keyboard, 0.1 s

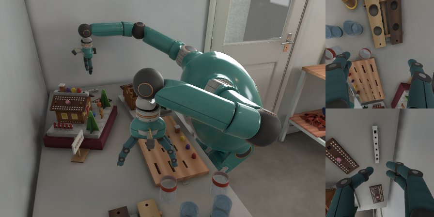R -419 518 1310, -6 99 13, -41 -15 90, 28, tips 0 -23 145, 12 22 147, -12 22 147. L -29 458 490, -1 100 0, -100 -1 -9, 126, tips 0 75 145, 12 -74 147, -12 -74 147. Base. Camera 652, 1 51 86, 100 -3 0

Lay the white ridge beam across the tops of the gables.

R> a10 f9 s4
